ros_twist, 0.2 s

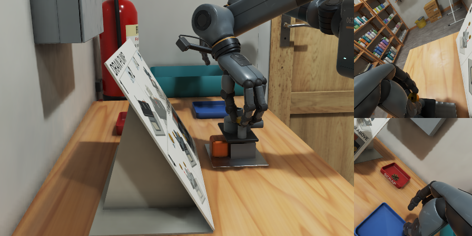R 509 -189 171, -1 0 -100, 100 0 -1, 14, tips 17 26 124, 25 67 125, 6 44 75, -13 40 66. L 574 255 107, -1 -1 -100, 48 -88 0, 18, tips 17 -31 123, 25 -64 124, 6 -67 124, -13 -40 65. Camera 859 1059 341, -18 -95 -27, -98 19 -2

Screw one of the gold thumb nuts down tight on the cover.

right_twist: {linear: {x: 0.000, y: -0.003, z: 0.000}, angular: {x: 0.00, y: 0.00, z: 0.00}}
right_gripper: {position: 0.014}
right_thumb: {thumb_x: 0.000, thumb_y: 0.000, thumb_z: 0.000}
right_index: {index_x: 0.000, index_y: 0.000, index_z: 0.000}
right_middle: {middle_x: 0.000, middle_y: 0.000, middle_z: 0.000}
right_ring: {ring_x: 0.000, ring_y: 0.000, ring_z: 0.000}
left_twist: {linear: {x: 0.002, y: -0.003, z: -0.003}, angular: {x: -0.03, y: -0.02, z: -0.48}}
left_gripper: {position: 0.002}
left_thumb: {thumb_x: 0.001, thumb_y: -0.005, thumb_z: -0.003}
left_index: {index_x: 0.000, index_y: 0.007, index_z: -0.003}
left_middle: {middle_x: 0.000, middle_y: 0.014, middle_z: -0.001}
left_ring: {ring_x: 0.000, ring_y: 0.000, ring_z: -0.009}
